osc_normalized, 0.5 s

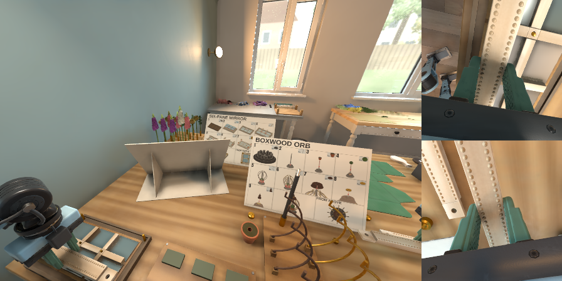R 304 -670 69, 0 0 -100, -86 51 0, 29. L 525 299 71, -1 1 -100, 86 -51 -1, 29. Base. Head -14 26. Camera 222 -22 518, 87 -22 -44, -24 -97 0

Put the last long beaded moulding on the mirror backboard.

[-0.003, 0.000, 0.091, 0.000, 0.000, 0.000, 1.00, 0.002, -0.004, -0.007, 0.000, 0.000, 0.000, 1.00, 0.000, 0.000, 0.000, 0.000, 0.000]
